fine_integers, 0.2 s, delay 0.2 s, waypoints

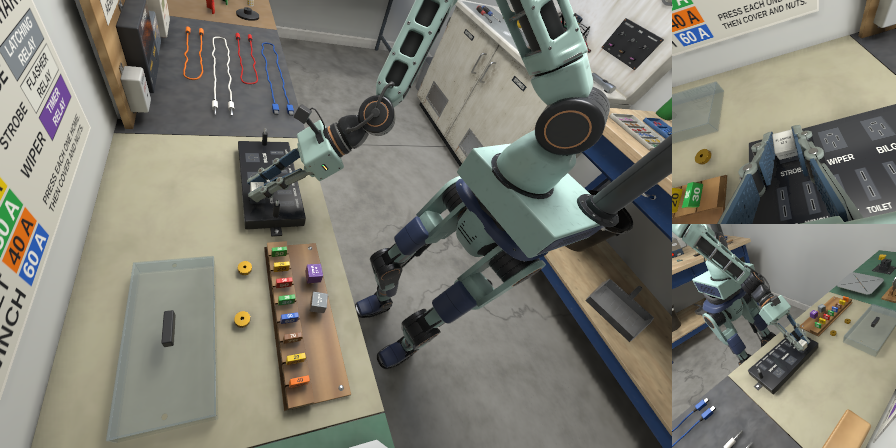R 588 -172 946, 75 -13 -65, -17 -99 0, 26. Base. Camera 722 289 1445, -40 -50 -77, -90 38 21
58799,-17180,94618,27847,-2419,12774,2645,0,0,0

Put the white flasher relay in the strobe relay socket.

58806,-17221,93529,27859,-2418,12781,0,24,3,-1
